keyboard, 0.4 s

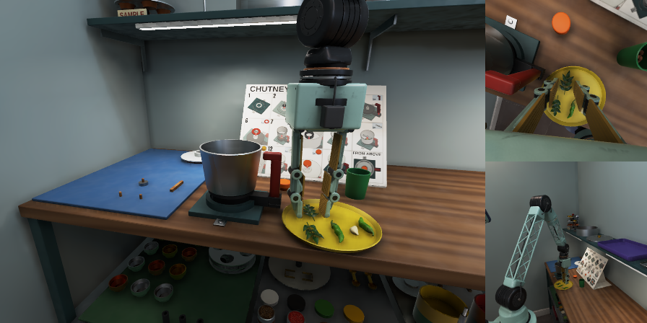R 146 237 454, 0 100 0, 100 0 4, 43. Camera 266, 0 30 95, 100 -1 0

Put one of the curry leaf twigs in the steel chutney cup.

> r3 x8
